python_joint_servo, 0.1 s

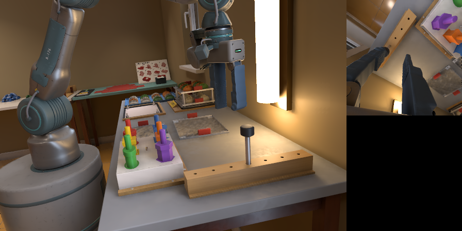R joints 38 26 83 0 71 -50, 490 -360 192, 0 1 -100, -21 98 1, 45. Torso joints 105. Base. Camera 197 -886 336, 28 92 -26, 94 -32 -11
arm.servo_j([0.667, 0.459, 1.445, 0.005, 1.242, -0.876])
arm.gripper.move(0.045)
torso.move(0.105)
base.move(0.000, 0.000, 0.000)

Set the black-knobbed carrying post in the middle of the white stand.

arm.servo_j([0.689, 0.543, 1.320, 0.001, 1.274, -0.947])
